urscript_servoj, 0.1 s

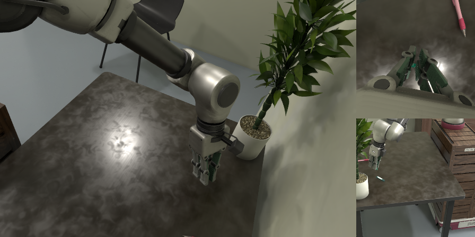R joints -43 62 64 -18 52 89, 897 335 806, 21 -14 -97, -58 -81 -1, 11. Camera 863 -62 1353, -12 70 -70, 92 35 18
servoj([-0.7447, 1.0752, 1.1210, -0.3171, 0.9071, 1.5619])
rq_move(229)

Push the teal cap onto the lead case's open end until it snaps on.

servoj([-0.7180, 1.1435, 0.9402, -0.1665, 1.0364, 1.5499])
rq_move(233)
